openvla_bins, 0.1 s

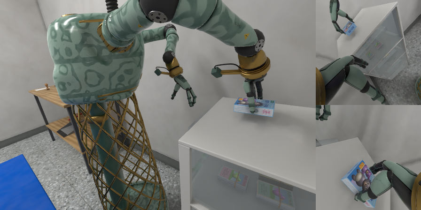R 289 -1 437, 23 94 24, 62 -34 71, 62, tips 13 2 105, 18 76 105, 3 77 105. L 108 -19 663, -5 89 46, -78 -32 54, 81, tips 13 10 103, 18 -89 104, 3 -90 105. Camera 446, -9 -93 -36

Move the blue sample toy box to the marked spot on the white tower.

113 132 121 128 128 128 150 128 128 128 128 128 128 128 128 128 128 128 129 128 128 128 255 128 128 128 128 128 128 128 128 128
